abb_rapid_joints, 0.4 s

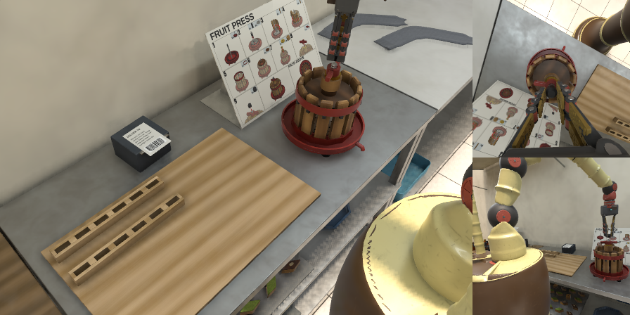R joints 28 19 28 81 0 52 -64, 579 -291 282, 0 0 -100, -59 81 0, 24. Torso joints 343. Base. Camera -13 509 884, 54 -43 -72, -61 -79 1
MoveAbsJ [28.1,19.2,28.2,80.9,0.1,51.8,-64.5], vmax, fine, tool0;
g_MoveTo 24.0;
Set_torso [342.9];
Set_base [0.0,0.0,0.0];

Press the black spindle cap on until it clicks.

MoveAbsJ [28.1,19.4,28.5,81.0,0.1,51.1,-64.5], vmax, fine, tool0;
g_MoveTo 15.6;
Set_base [0.0,0.1,0.0];
